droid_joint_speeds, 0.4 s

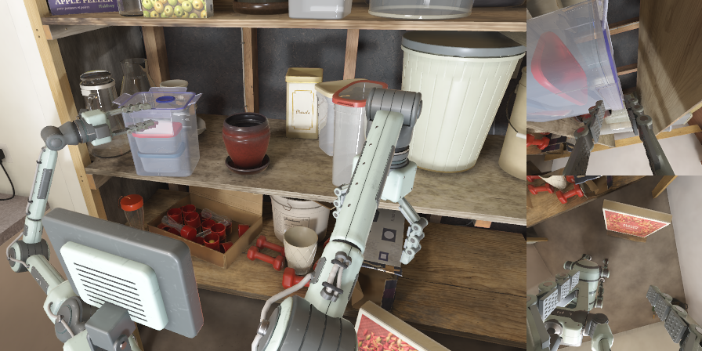R joints 165 17 -146 59 -25 115 -160, 467 -215 170, 0 0 -100, 0 -100 0, 116. L joints 138 99 -73 104 96 -64 -87, 439 526 220, 99 -10 1, -1 -1 100, 38. Torso joints 273. Camera -10 -456 591, 59 64 -49, 72 -69 -2

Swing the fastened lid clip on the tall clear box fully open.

[0.00, 0.00, 0.00, 0.00, 0.00, 0.00, 0.00, 0.00, 0.00, 0.01, -0.01, 0.00, 0.01, 0.03, -0.02, 0.86, 0.000]
